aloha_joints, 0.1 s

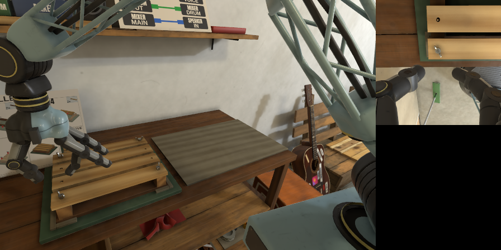R joints -50 36 15 87 -11 57 151, 431 640 192, 1 1 -100, 12 -99 -1, 45, tips 0 -35 176, 30 124 157, 0 34 178, -30 125 157. Torso joints 476. Base. Camera -59 470 546, 84 -32 -45, -33 -94 6
[-0.866, 0.629, 0.270, 1.522, -0.198, 1.003, 2.638, 0.30, 0.000, -0.035, 0.176, 0.030, 0.124, 0.157, 0.000, 0.034, 0.178, -0.030, 0.125, 0.157, 0.476, 0.000, 0.000, 0.000]

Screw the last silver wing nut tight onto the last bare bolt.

[-0.866, 0.578, 0.297, 1.537, -0.194, 1.047, 2.573, 0.40, 0.000, -0.042, 0.176, 0.030, 0.124, 0.157, 0.000, 0.040, 0.178, -0.030, 0.125, 0.157, 0.476, 0.000, 0.000, 0.000]
